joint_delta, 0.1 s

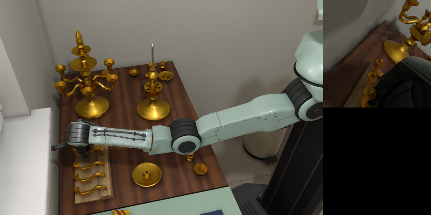R joints 19 66 39 -37 -100 76, 751 -358 49, -2 1 -100, -24 -97 -1, 6, tips 20 43 148, 31 68 150, 8 68 150, -14 52 67. Torso joints 430. Base. Camera 818 476 1009, -32 -66 -68, -90 43 0

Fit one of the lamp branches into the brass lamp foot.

R498492536486477481494t503525490i498488495m500488494r500500500 B500500500
